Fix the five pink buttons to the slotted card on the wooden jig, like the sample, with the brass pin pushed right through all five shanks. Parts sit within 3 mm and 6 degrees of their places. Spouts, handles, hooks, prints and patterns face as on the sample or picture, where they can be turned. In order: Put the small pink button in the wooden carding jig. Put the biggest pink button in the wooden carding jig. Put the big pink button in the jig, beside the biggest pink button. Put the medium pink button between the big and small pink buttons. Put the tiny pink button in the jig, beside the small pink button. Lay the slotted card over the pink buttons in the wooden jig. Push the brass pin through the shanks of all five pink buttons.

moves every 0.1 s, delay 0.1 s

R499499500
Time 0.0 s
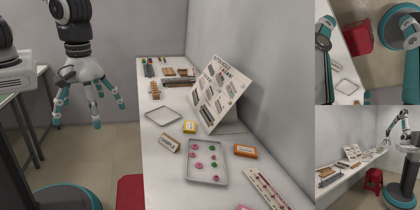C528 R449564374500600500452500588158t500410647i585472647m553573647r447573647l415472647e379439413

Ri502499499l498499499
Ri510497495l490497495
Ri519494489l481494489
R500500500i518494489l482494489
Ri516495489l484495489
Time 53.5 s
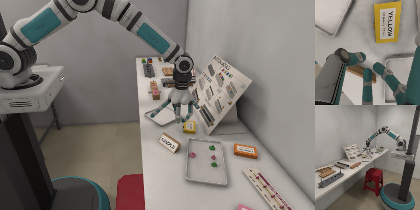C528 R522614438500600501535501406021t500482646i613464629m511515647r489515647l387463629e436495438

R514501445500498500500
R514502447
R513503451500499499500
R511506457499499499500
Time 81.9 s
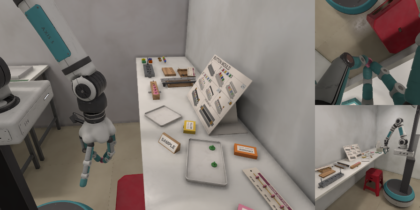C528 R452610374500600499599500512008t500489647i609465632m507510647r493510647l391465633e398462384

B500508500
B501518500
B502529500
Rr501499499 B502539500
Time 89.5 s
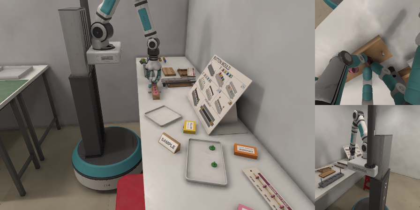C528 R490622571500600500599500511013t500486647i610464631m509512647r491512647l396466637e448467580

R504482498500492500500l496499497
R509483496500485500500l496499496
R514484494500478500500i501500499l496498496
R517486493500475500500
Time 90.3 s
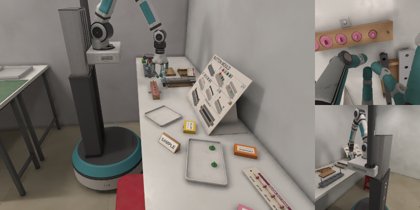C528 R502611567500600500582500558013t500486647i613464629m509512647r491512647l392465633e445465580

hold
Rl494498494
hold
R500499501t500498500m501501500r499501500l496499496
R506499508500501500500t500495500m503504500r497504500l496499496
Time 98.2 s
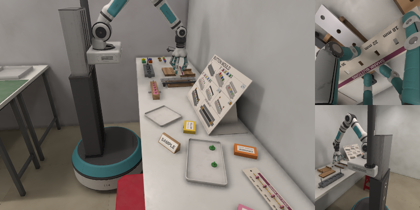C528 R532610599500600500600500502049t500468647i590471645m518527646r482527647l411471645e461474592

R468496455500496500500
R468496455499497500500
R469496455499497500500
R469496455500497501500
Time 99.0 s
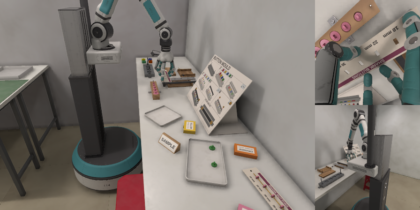C528 R508608564500600501599500510049t500468647i590471645m518527646r482527647l411471645e446466579

R485503480
R492503489
hold
hold
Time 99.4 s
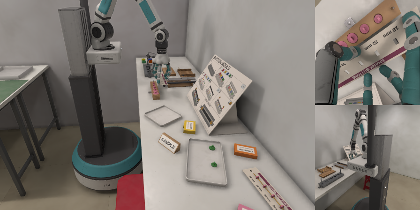C528 R503609557500600500599500511049t500468647i590471645m518527646r482527647l411471645e444465576

hold
R492505499
R484511497
R480515496500501500500
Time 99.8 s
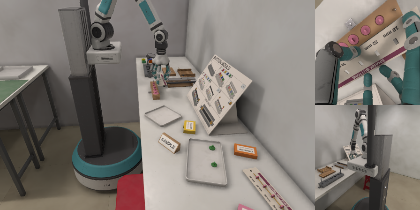C528 R500612556500600500599500511049t500468647i590471645m518527646r482527647l411471645e444465575

R481515497500502500500
R485515498
R489514499500501500500
R493512499
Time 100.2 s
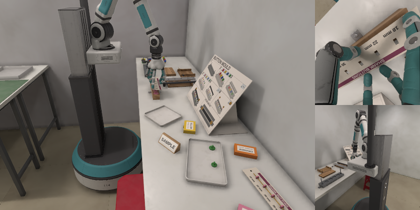C528 R493618555500600500600500509049t500468647i590471645m518527646r482527647l411471645e446467573

R497510499
R499508500
R500507500
R499507500
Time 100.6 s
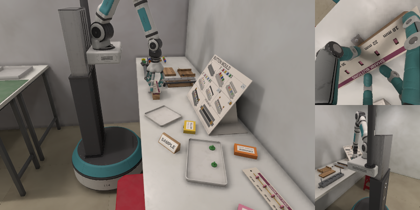C528 R493622555500600500600500509049t500468647i590471645m518527646r482527647l411471645e449468572

R499506500
R499503500
hold
hold
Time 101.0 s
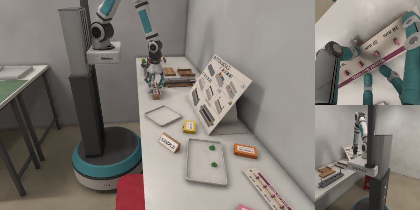C528 R493624555500600500600500509049t500468647i590471645m518527646r482527647l411471645e451470571

hold
Rt500508497i501500499m498495498r503494497l497499499
Rt500500498i510497494m502500499r499499498l489497494
Rt500492499i517495489m506506500r494506499l481494488
Rt500489500i517494489m508508501r493508500
Rt500490501i512496491r493508501l488496491
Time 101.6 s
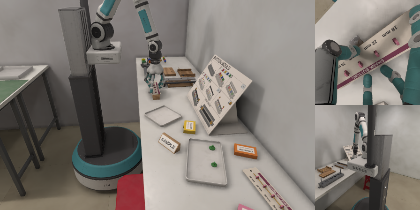C528 R493624555500600500600500509057t500463646i602467638m521530646r479529646l398467637e451470571

Rt500495501i508497493r497504501l492497493
Rt500499500
hold
Rl499500499
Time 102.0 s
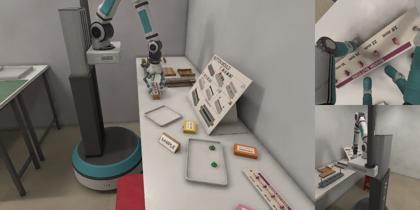C528 R493624555500600500600500509071t500457646i613463629m525535647r474535647l388463629e451470571

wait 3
R499497500
R499491500
R500487500
R500485500
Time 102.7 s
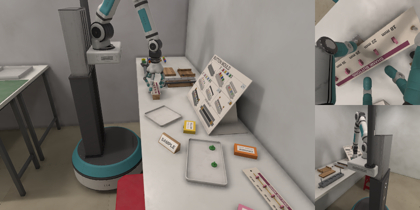C528 R493621556500600500600500509071t500457646i613463629m525535647r474535647l387463629e449468572

R503484504
R509483511500500501500
R516485519500500502500
R523488528500500503500
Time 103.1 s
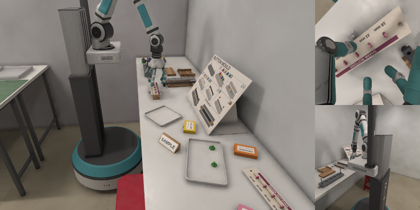C528 R497615560499600500600501509071t500457646i613463629m525535647r474535647l387463629e445466576

R529492534500499504500
R532496538500499504500
R534498540500500505500
R534499541500500505500
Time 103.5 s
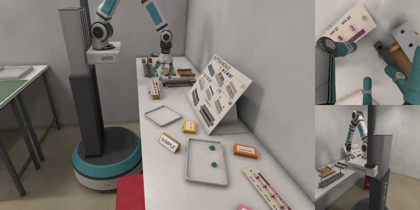C528 R508612574493600499599507509071t500457646i613463629m525535647r474535647l387463629e450468581

R534500541500499505500
R534500541500499505500
R534500540500499505500
R534501540500499505500
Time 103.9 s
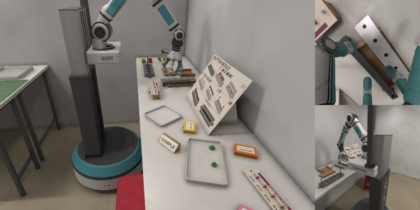C528 R525613594484599498598516510071t500457646i613463629m526535647r474535647l387463629e464477591

R534501540500500505500
R534501540500500504500
R532502538500499503500
R528503534500499503500
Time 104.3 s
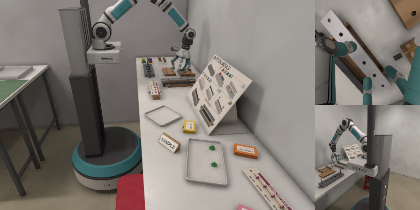C528 R540614611477597497597523511071t500457646i613463629m526535647r474535647l387463629e475489600

R523504527501500502500
R517505520501500501500
R511505513
hold
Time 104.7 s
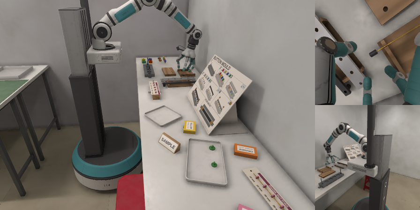C528 R547616620474597497596526511071t500457646i613463629m526535647r474535647l387463629e480497604

hold
hold
hold
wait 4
R500501498t500503500m498497500r502497500
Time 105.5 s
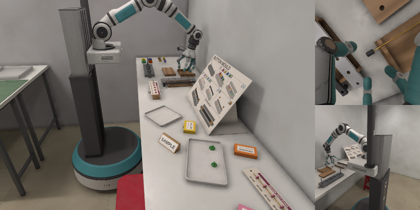C528 R548616621475597497596526511071t500457646i613463629m526535647r474535647l387463629e481499604

R501505498t500506500m496494500r504494500
R502507498t500509500m494492500r506492500
R501506499t500511500m493491500r507491500
R500506499t500511500m493491500r507490500
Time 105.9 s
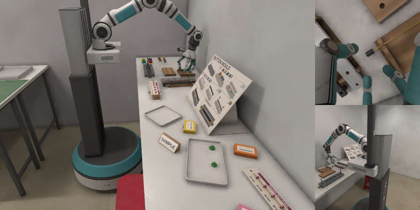C528 R549618621475597497596526511059t500463646i613463629m522530647r478530647l387463629e482500604

R499506499t500511500m493490500r507490500
R499507498t500510500m497495499r504495499
R499507498t500505500m497495499r504495499
R498506499t500501499m498498499r502498499
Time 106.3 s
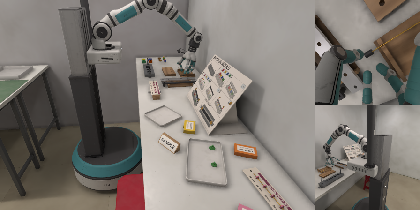C528 R549621621475597497596526511033t500476647i613463629m515520647r486520647l387463629e483502604

R498506499t500505497i497501503m495494497r504494497l502501502
R498506499t500501500i500501500m499499500r501499500l499500500
R498506498t500501500i499500500m500499500r501499500l500500501
R497506499t500505498i496501503m498497498r503496498l504501504
